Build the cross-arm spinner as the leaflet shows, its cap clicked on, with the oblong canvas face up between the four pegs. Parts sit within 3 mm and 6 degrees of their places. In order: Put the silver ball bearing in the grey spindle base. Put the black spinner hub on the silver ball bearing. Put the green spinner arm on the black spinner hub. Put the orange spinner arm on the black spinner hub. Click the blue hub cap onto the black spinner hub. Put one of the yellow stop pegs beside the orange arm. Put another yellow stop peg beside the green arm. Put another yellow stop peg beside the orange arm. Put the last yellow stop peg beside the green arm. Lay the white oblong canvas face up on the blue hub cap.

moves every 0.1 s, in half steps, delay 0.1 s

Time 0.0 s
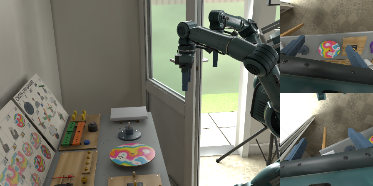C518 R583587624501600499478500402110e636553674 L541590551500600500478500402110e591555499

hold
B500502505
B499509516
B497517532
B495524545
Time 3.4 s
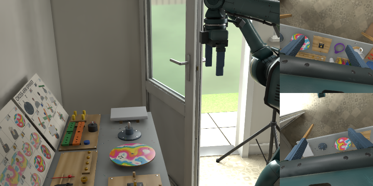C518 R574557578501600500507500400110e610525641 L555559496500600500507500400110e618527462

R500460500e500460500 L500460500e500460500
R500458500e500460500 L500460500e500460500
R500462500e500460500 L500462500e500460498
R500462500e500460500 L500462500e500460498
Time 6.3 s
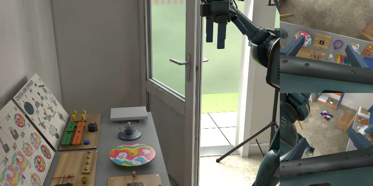C518 R580534535533550420417474450110e594518647 L555540496500600500507500400110e618505461

R452444459467554397500e472550520
R434450473468554389500e474552520
R419462488469552383500e476556520
R404480502470548377500e479558519
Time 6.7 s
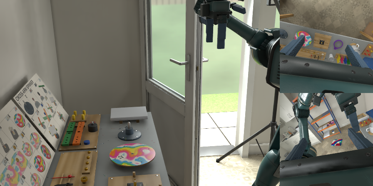C518 R568523527517507402410541487110e588528650 L555540496500600500507500400110e618505461

R394502515470546375500e483558519
R390526526472544376500e485556516
R390552536473544374500e489556518
R397578544473544374500e491556517
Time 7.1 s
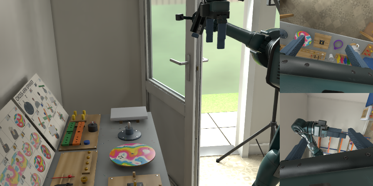C518 R545526531478488403478597493110e584540654 L555540496500600500507500400110e618505461

R410598550474544378500
R428618553475544382500
R448632558479546387500
R467640561481546393500
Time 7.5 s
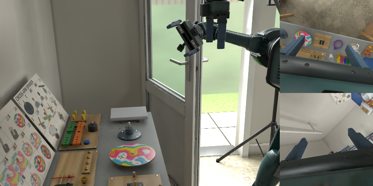C518 R528549542444509418558576469110e583552658 L555540496500600500507500400110e618505461

R489638563484548400500
R508636560487546407500e506540511
R525630559492546415500e508538513
R537620557497544422500e507534509
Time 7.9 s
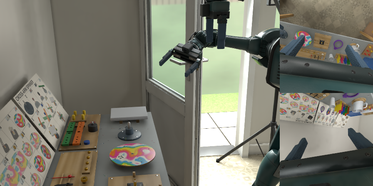C518 R527579556438547437577517438110e585562661 L555540496500600500507500400110e618505461

R546604554499540431500e509528510
R551592549502538438500e507528507
R551578545505534446500e507522507
R550564541506530454500e509516510
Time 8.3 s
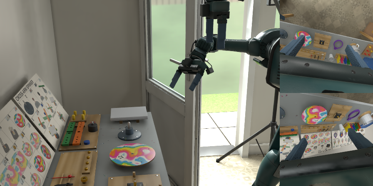C518 R539603568455578456551482416110e587570664 L555540496500600500507500400110e618505461

R547550536506526463500e506514503
R540540529507520471500e504516501
R531530523506514477500
R522520516505510485500
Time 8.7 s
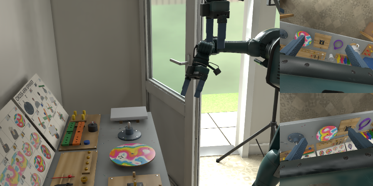C518 R547612575467588465533476409110e588572665 L555540496500600500507500400110e618505461

R513510508504506490500
R506504503
hold
hold
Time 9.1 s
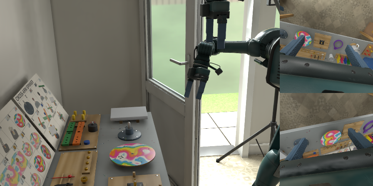C518 R550614576471590468528476407110e588573665 L555540496500600500507500400110e618505461

hold
R485504508507506497500 L511522498500502500500e500516476
R471510517515512492500 L525548496500506500500e498534449
R464514520520514489500 L536572492500510500500e505542436
R462514522520516489500 L542586491500512500500e513542437
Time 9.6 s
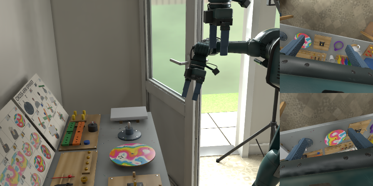C518 R546615579473593476522482404110e586572663 L558547495500600500504500400110e618509456

R461514524520516489500 L548594492502512500500e511552435
R464512522520516489500 L550594492502512498500
R469510517518512491500 L550596490500514498500
R477508514513508494500 L550596490500514500500
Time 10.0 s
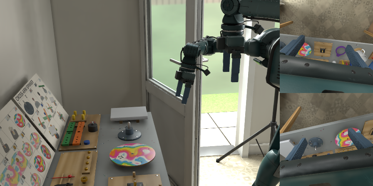C518 R538618584479598494510496401110e581571656 L568568493500600500495500400110e621519442

R488504508507506497500 L550596492500512500500
L548592494500512498500
R500500500 L544582493500510498500e508550467
L536568494500510500500e509544473
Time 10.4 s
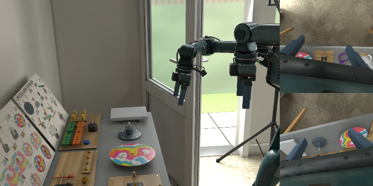C518 R536619585482598499506500400110e578570653 L579588492500600500485500401110e624529433

L527552494500508500500e507530483
L519536495e506518489
L510518500500502500500e503508494
L504506501e503502496
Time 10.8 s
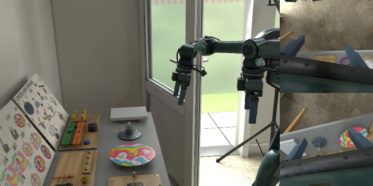C518 R535619585481598499506500400110e579570653 L584599491500600500481500402110e625536429

hold
hold
hold
B505498500
B513496500
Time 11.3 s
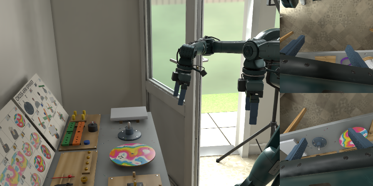C518 R535619585481598499506500400110e579571653 L584599491500600500481500402110e625537429

B523494500
B532492500
B540489500
B546487500
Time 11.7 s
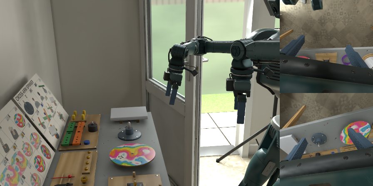C518 R524619587481598499506500400110e569571655 L573599493499600500481500402110e616537430

B553485500
B558484500
B563483500
B565483500
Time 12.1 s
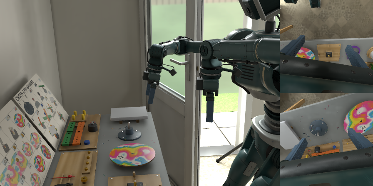C518 R500619592481598499506500400110e547570660 L549599498500600500481500402110e593537435

B566482500
B566482500
B564482500
B562483500
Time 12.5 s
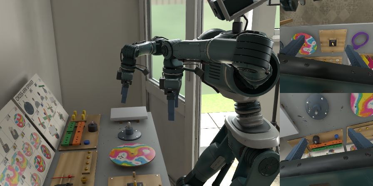C518 R471619598481598499506500400110e517571666 L519599504500600500481500402110e564537441

B558484500
B553486500
B546488500
B539490500
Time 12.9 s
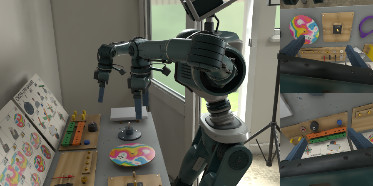C518 R445619603482598499506500400110e491571671 L494599509500600500481500402110e538537446

B531491500
B522494500
B513496500
hold
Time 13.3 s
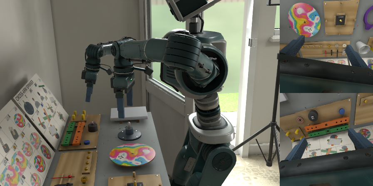C518 R433619606482598499506500400110e477571674 L481599511500600500481500402110e524537449

hold
R501516518500496498500 B500500500
R496538538501492494500
R492558558501488492500
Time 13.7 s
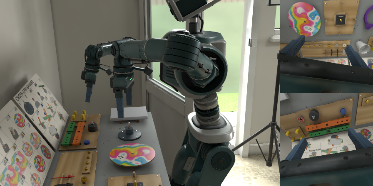C518 R433621608483598498508500400110e476571675 L481599511500600500481500402110e523537449

R495568568502486490460
R495574576504484488460
R493576578504484488460
R491576576502484490460
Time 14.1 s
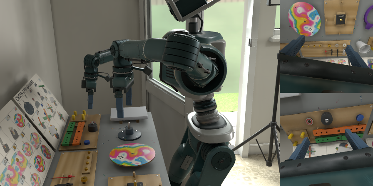C518 R431636623491600499520501402090e482576682 L481599511500600500481500402110e522537449

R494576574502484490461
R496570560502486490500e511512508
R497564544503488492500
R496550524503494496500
